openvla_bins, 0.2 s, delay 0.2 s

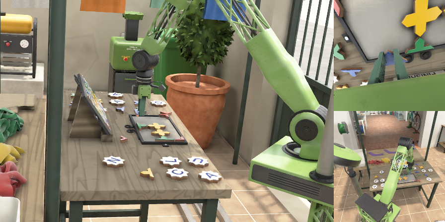R -111 17 2181, -9 95 29, 22 30 -93, 21. Base. Camera 699, 9 -95 -29

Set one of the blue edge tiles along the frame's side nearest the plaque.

127 135 130 128 128 128 23 128 128 128
